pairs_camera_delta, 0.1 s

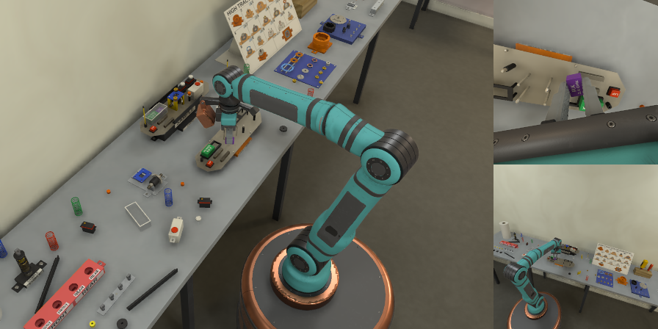R -58 -91 1701, -2 74 67, -5 67 -74, 20. Camera 2125, 6 -68 -73

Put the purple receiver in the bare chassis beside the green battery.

position x=-20 y=-11 z=+1 rotation rx=-0.9 ry=-18.7 rz=-16.9 grip=-5
